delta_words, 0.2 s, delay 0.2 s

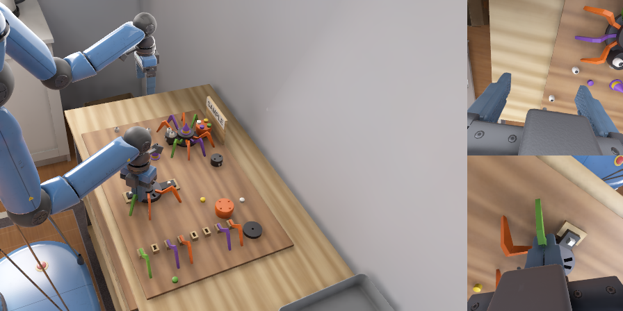R -164 1068 948, 0 100 0, -93 0 36, 6. L -203 953 1379, 0 100 0, 46 0 -89, 94. Camera 1119, 8 67 73, 99 -12 0

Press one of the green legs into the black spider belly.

R down 10 close 6 L right 0
